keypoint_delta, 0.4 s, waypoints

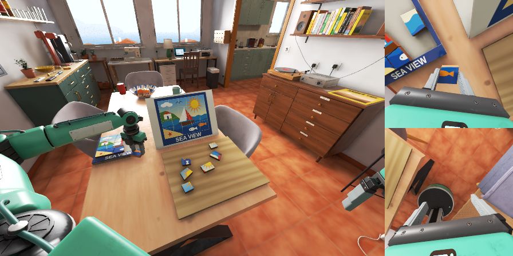R 414 326 131, 0 100 0, 91 0 -41, 110. L -282 513 515, 0 100 -1, 95 0 -32, 46. Base. Camera 579, 0 58 82, 100 0 0

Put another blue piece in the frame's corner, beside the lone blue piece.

R500500500 L454509572489500529509499473 B500500500
